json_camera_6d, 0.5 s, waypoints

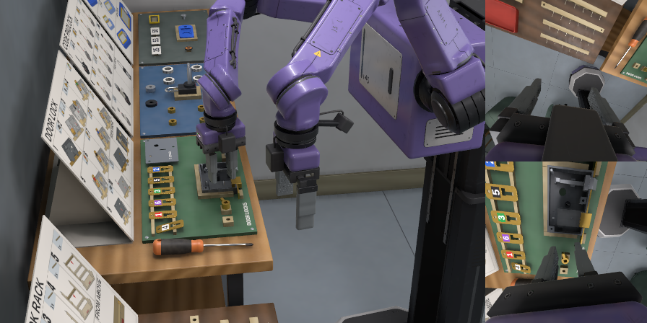R -45 27 1758, 1 85 52, 92 -21 33, 33. L 86 71 1341, 1 86 51, -27 -49 83, 94. Base. Camera 993, -1 -86 -51
{"right": {"position": [-0.045, 0.027, 1.758], "rotation": [-0.388, -0.476, 0.789, 0.922, -0.212, 0.325], "gripper": 0.033}, "left": {"position": [0.086, 0.071, 1.341], "rotation": [-0.963, 0.150, -0.223, -0.268, -0.491, 0.829], "gripper": 0.094}, "base": [0.000, 0.000, 0.000]}

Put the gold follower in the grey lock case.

{"right": {"position": [-0.035, 0.064, 1.722], "rotation": [-0.525, -0.433, 0.733, 0.851, -0.281, 0.444], "gripper": 0.048}, "left": {"position": [0.086, 0.070, 1.341], "rotation": [-0.963, 0.150, -0.223, -0.268, -0.491, 0.829], "gripper": 0.094}, "base": [0.000, 0.000, 0.000]}
